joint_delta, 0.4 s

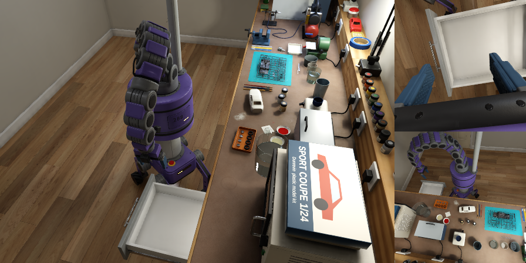R joints 59 13 -19 23 40 20 -7, 380 -300 859, -9 17 -98, 81 59 2, 88. Torso joints 23. Base. Camera 1116 -638 1793, -57 44 -69, 64 77 -3

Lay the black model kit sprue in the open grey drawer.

R501498486490495517535500 B500500500
